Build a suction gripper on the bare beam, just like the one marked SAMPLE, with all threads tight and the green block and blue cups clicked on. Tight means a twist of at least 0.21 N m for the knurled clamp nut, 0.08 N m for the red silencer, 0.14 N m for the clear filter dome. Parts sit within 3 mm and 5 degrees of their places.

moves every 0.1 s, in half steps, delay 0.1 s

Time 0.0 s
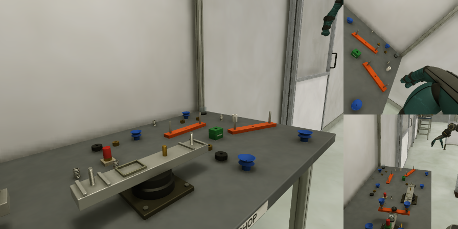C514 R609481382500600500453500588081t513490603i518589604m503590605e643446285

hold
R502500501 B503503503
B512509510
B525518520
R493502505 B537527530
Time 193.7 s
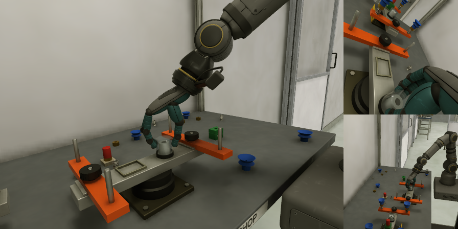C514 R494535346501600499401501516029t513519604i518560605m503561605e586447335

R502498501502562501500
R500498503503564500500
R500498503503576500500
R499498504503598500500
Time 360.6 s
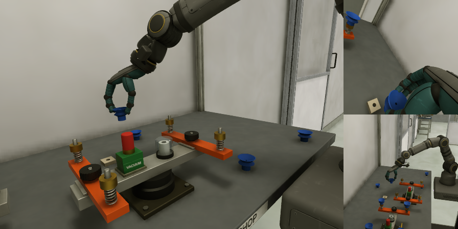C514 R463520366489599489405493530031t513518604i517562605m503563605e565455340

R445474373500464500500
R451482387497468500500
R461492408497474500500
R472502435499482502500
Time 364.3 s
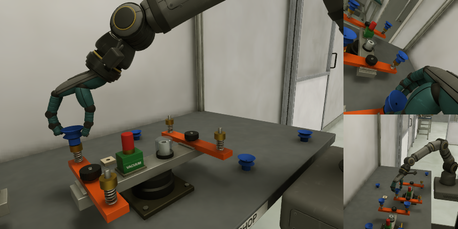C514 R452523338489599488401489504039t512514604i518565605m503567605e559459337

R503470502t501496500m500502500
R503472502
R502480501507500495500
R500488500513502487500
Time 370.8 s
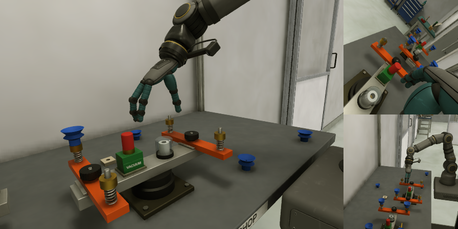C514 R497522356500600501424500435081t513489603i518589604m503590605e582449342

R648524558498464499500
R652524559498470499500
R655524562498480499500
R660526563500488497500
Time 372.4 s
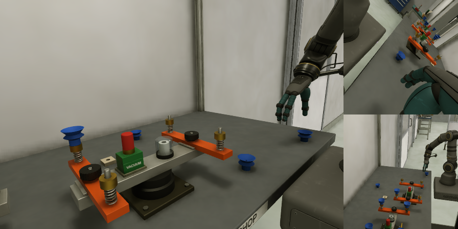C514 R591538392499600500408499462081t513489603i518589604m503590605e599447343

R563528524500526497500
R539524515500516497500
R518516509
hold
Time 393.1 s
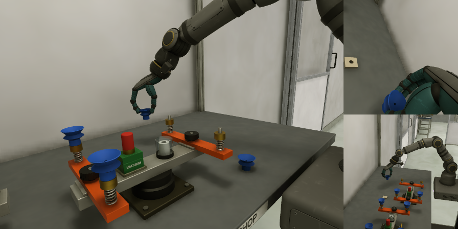C514 R481526395499600500404499529032t513517604i517561605m503562605e572453347

R579446397498516499500
R567460413498514499500
R548482439
R531496461500506497500
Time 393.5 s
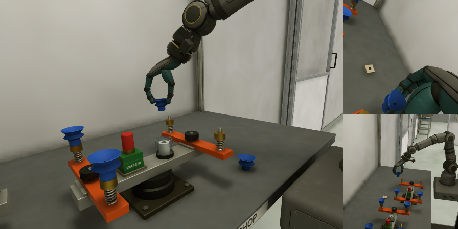C514 R493518378499600500407499538032t513517604i517561605m503562605e587447337

R515504481
hold
R501502498498500499500
hold
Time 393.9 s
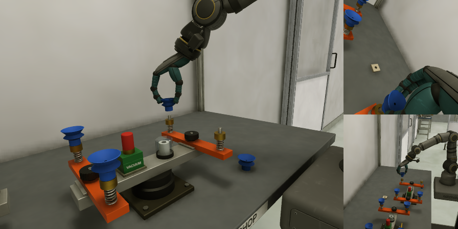C514 R496518375500600501408500539032t513517604i517561605m503562605e589447336

R502500501
hold
R503502500502500501500
R505508494506500502500
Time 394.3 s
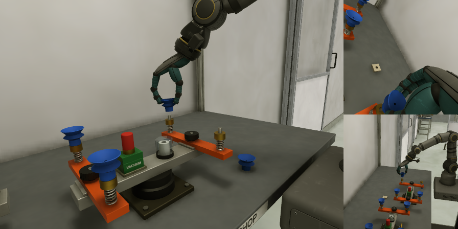C514 R496518375500600500408500539032t513517604i517561605m503562605e589447336

R505512494508500503500
R502512497
R499512504
R494514511
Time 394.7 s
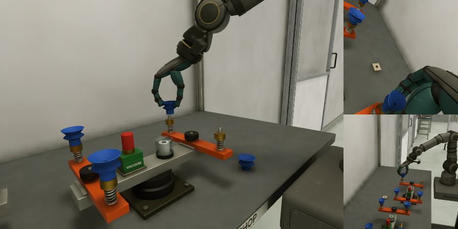C514 R496520374498600503408497539032t513517604i517561605m503562605e590447335

R497514510
R499514504
hold
R501506498
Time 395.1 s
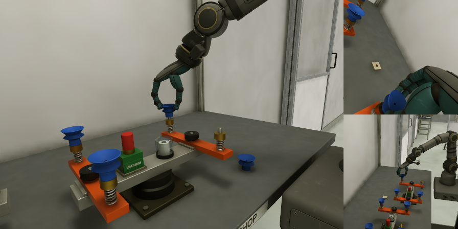C514 R496522375498600503408497539032t513517604i517561605m503562605e588447336

hold
hold
R502500501
hold
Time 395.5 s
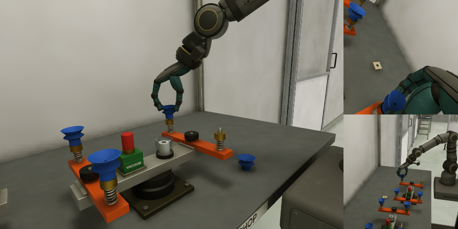C514 R496522374498600503408497539032t513517604i517561605m503562605e588447336

hold
hold
R500500503
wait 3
R500502503t500507499i500496499m500497499
R500504503t501500500i500499500m500499500
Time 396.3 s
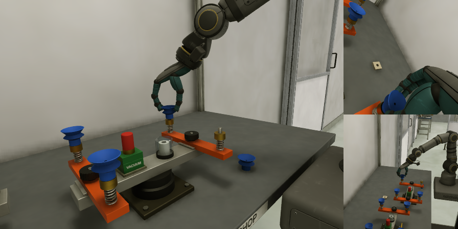C514 R496523375498600503408497539032t513517604i517561605m503562605e588447336

Rt500499500i500501500m500501500
Rt500499500i500502500m500502500
Rt500499500i500503500m500503500
R502496501t500498500i500503500m500503500
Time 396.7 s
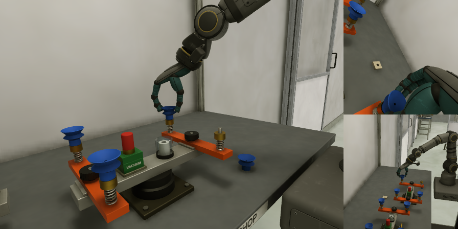C514 R496523375498600503408497539036t513515604i518563605m503564605e588447336

R502486501t500495500i500505500m500505500
R502476501
R503472502497500498500
R507476501492500497500
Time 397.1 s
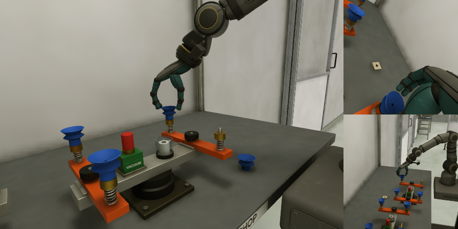C514 R496520375499600503408497539045t513510604i518568605m503569605e589447336

R522486495492500497500i500501500
R537494486
R541502484
R536506487
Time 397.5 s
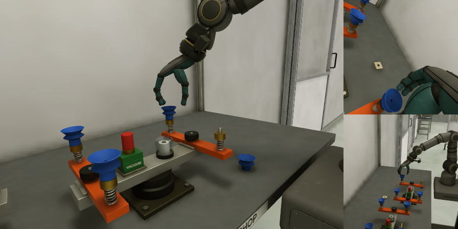C514 R501519373500600500408500539046t513510604i518568605m503569605e593446334

R519512495
R506518499
R499518502
R498516503
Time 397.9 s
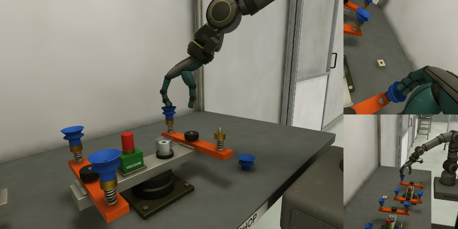C514 R503520372499600500408499539046t513510604i518568605m503568605e595446334

hold
R499510502
R500500503
R499490502i500502501m501503501
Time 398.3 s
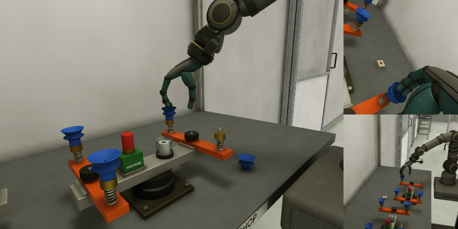C514 R503521372499600500408499539045t513510604i518567605m503567605e595446334

R491486505i500502501
R480488509
R466494517m499500500
R459502519m499499500
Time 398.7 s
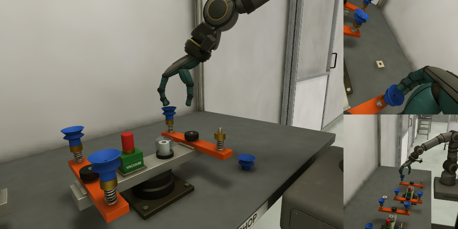C514 R500519373500600500408500539047t513510604i518569606m504570606e593446334

R466510517i500499500
R483518509
R496522505
R502520501
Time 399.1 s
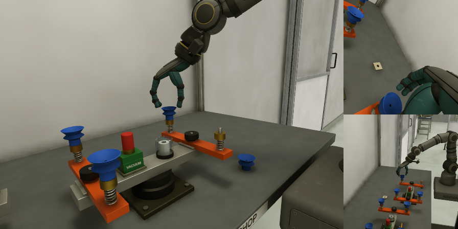C514 R496521375500600500408500539046t513510604i518569606m503569606e588447336

R502514501
hold
hold
hold
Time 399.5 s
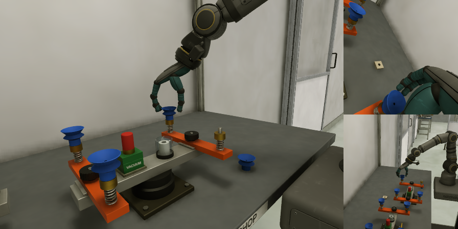C514 R496523375500600500408500539046t513510604i518569606m503569606e587447337

Rt500503500i500497499m500497499
Rt500509500i500492499m500495499
Rt500505500i500495500m500495500
Rt500504500i500495500m500496500
Rt500499500i500496500m500496500
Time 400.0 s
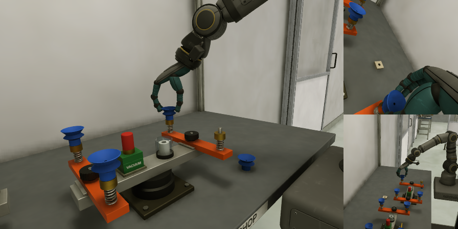C514 R496523375500600500408500539035t513515605i518562605m503563605e587447337

Ri500499500m500495500
Rt500502500i500499500m501500500
R502498501t500508499i500495499m500499499
Rt501513498i500492498m500497499
Rt501511498
Rt501511498i500492498m500495499
Rt501511498i499492499
Rt501512498
Rt501513498i499491499m500495499
Rt500507499i500495499m500497499
Rt500500499i501500500m501500500
Rt500499500i500501500m500501500
Rt500498500i500502500m500502500
R502500501t500498500i500502499m500502500
Rt500498500i500503500m500503500
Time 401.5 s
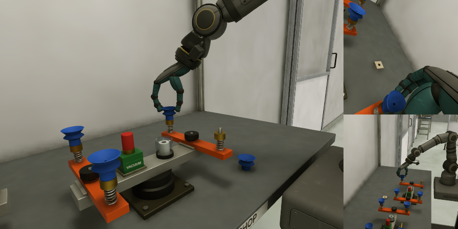C514 R496523375500600500408500539037t513514604i518563605m503564605e587447337

R500494503t500492500i500509500m500508500
R500482503t500487500i500514500m500513500
R504470501500494500500t500483500i500517500m500517500
R515466497500484500500t500482499i500515500m500518500
R530472491500466500500m500513500
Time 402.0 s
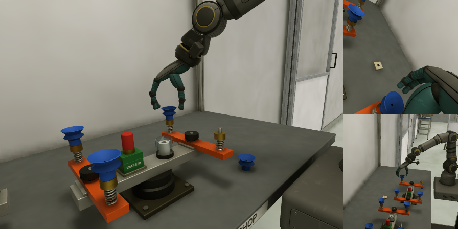C514 R496520375500600500408500538068t513499605i518580606m503580605e589447336

R545482485500448500500i500507499
R556492481500434500500
R563500478500424500500
R566506478498420499500
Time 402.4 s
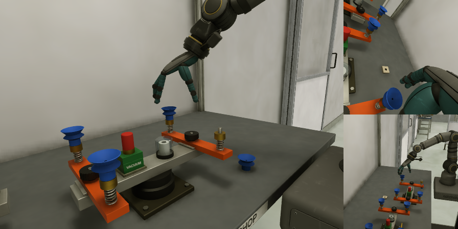C514 R503517372500600501401500511081t513490603i518587605m503589605e595446335

R567510477498420499500
R567512477497420500500
R567514477497420500500
R569516478498420499500
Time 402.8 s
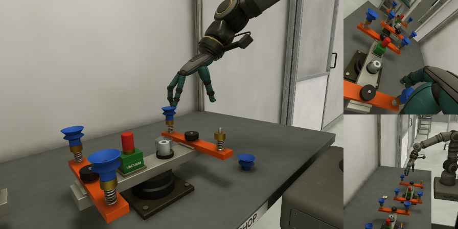C514 R514519368500600501406500467081t513490603i518587605m503589605e596446335

R569518478498420499500
R569520478500420500500
R569524478498420499500
R567532477500420497500
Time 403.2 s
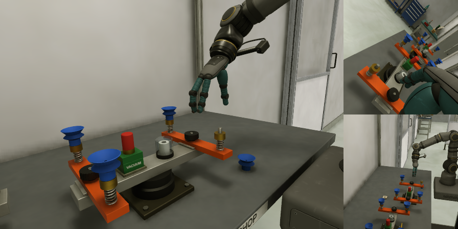C514 R525522364499600501429500430081t513490603i518587605m503589605e595446336

R566540478500422497500
R563550478500426497500
R559562480500432497500
R548570484500444497500
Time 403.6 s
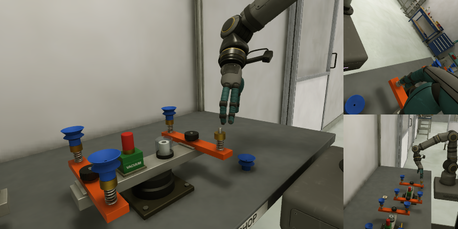C514 R535528360500600500465500406081t513490603i518587605m503589605e592447338

R537574489498458499500
R522566495500474500500
R512552497500486500500
R506532499
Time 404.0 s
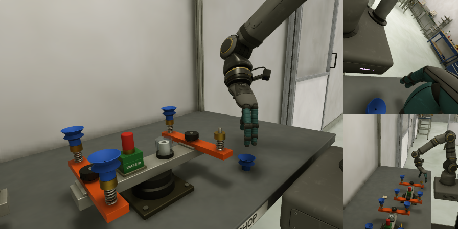C514 R541540358500600500487500401081t513490603i518587605m503589605e586448340

R503516500
R502506501
hold
hold
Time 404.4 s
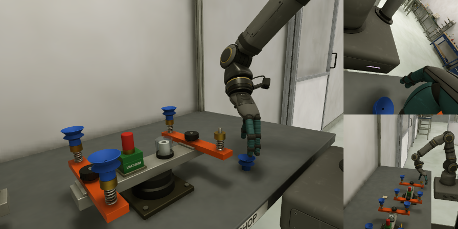C514 R541543358500600500489500401081t513490603i518587605m503589605e585448341

hold
R499518502t500509501i500495500m500495500
R499536502t500515501i500489500m500489500e469508506
R499550502t500514501i500490500m500488500
R499548502t500511500i500493499m500488500
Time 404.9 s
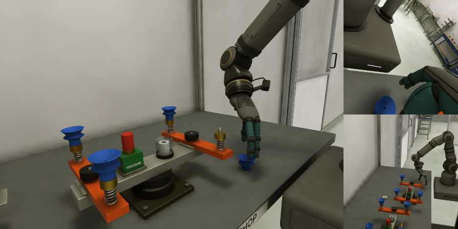C514 R541546358500600500489500401067t513500605i518579607m503582605e581449342

R500534503t500511500i500493499m500488500
Rt500512500i500489500m500488500
R502508501t500512500i500489500m500488500
R500502500i500488500m500489500
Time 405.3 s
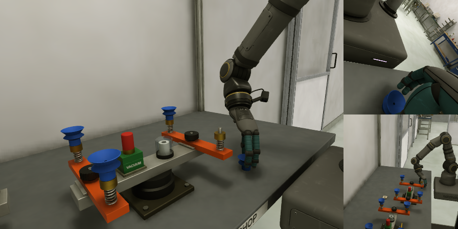C514 R541552358500600500489500401042t513513605i518568605m503568606e578450343

Rt500503499i500498499m500498499
Rt500507498i500497499m500498499
Rt501513497i499495499m500498499
Rm500496499
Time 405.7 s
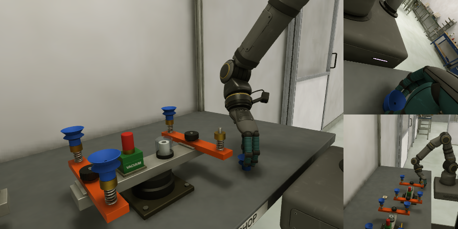C514 R541552358500600500489500401033t513518604i518563605m503564605e578450343

Rt501512498i500492499m500494499
R502496501t500507499i500494499
R500482500m501495499
R497460498
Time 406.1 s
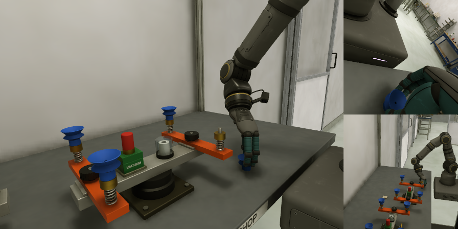C514 R541552358500600500489500401032t513518604i518562605m503563605e578450343

R486422492500502500500t500509498
R472388480500504500500
R454366468500508500500
R441360456498510499500t500510498
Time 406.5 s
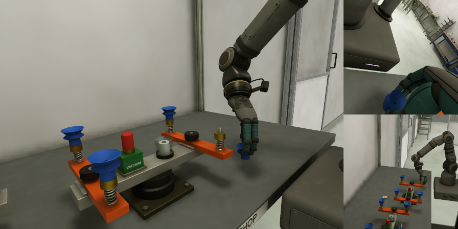C514 R539539356500600501487501401032t513518604i518562605m504563605e588447339

R434370451498512499500t500512498i500494499m500495499
R433388449498512499500t500513498i500493499m500494499
R439424454500512500500
R447458461499510502500
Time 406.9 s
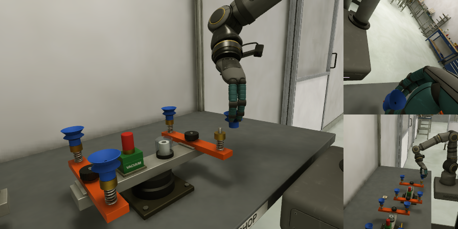C514 R528519348500600501481501402032t513518604i518562605m503563605e593446336

R464494474
R480514487497504500500t500508498i499496499m500496498
R492518497
Rm500496499
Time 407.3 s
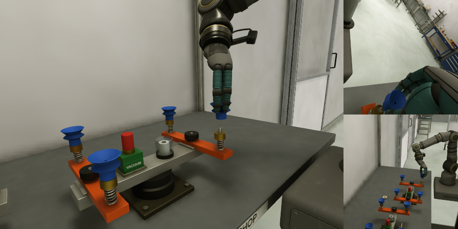C514 R522517344500600500477500403032t513518605i518562605m503563605e591446336

hold
hold
hold
R505504507499500504500
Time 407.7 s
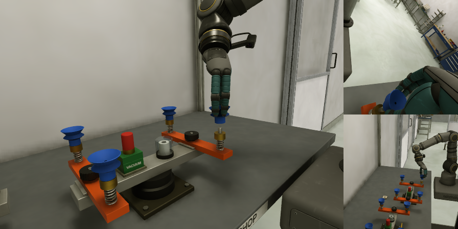C514 R522518344500600500477500403032t513518604i518562605m503563605e591447336

R510510510498500509500
R510514510
R503514505498500506500
R497514498
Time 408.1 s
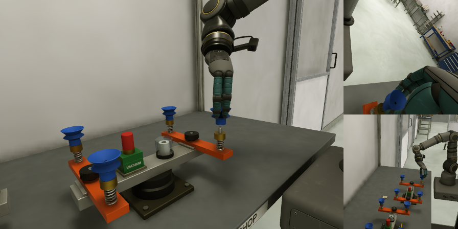C514 R523520345497600499477499403032t513518604i518562605m503563605e592446336

R492514494
R495512496
R499512502
Rt499510498
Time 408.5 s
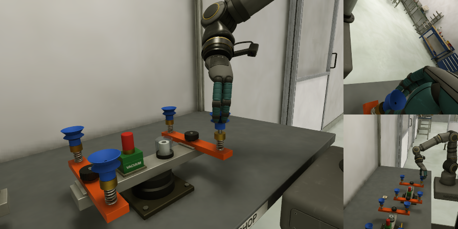C514 R522522344496600499477498403032t513518604i518562605m503563605e591447336

Rt499511498i500495500m501495499
Rt499509499i500496500m501496499
hold
hold
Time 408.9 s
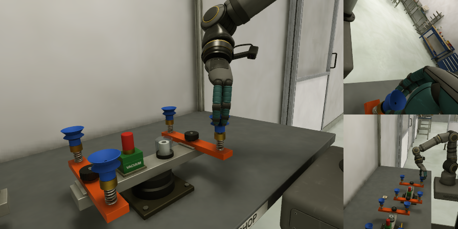C514 R523523344496600499477498403032t512518604i518562605m504563605e590447336

Rt500509498
R502500501t500505499i500498499m500498499
R502502501t500500499i499500500m499500500
R502504501t500499500i500501500m500501500
